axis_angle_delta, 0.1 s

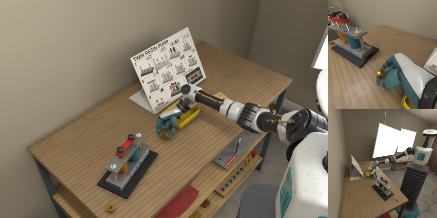R 484 -479 28, -1 60 -80, 100 2 0, 14, tips 15 26 124, 15 66 125, 7 45 63, -10 43 56, -22 42 51. Base. Camera 255 481 1061, 18 -73 -66, -97 -24 0

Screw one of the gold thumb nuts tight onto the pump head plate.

position: -0.1 0.1 -0.9; rotation: 0.91 0.24 0.33 0.6; gripper: 0.0; thumb: 0.1 1.0 -0.2; index: 0.1 -1.1 -0.3; middle: 0.0 0.0 0.0; ring: 0.0 -0.1 0.0; little: 0.0 0.0 0.0
base: 0.0 0.0 0.0
